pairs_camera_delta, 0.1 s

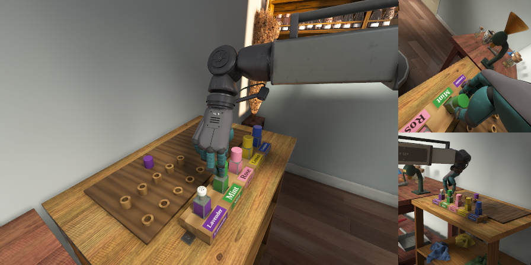R 50 80 428, 9 83 56, -37 55 -75, 23, tips 15 25 122, 23 64 123, 6 62 123, -8 29 65, -17 31 57. Camera 367, -2 -89 -46

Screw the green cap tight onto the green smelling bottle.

position x=+0 y=+1 z=+1 rotation rx=+0.9 ry=+24.2 rz=+13.0 grip=-15 thumb thumb_x=+1 thumb_y=+13 thumb_z=-3 index index_x=+0 index_y=-4 index_z=-1 middle middle_x=+0 middle_y=-8 middle_z=-3 ring ring_x=+0 ring_y=+0 ring_z=-2 little little_x=+1 little_y=+0 little_z=+1
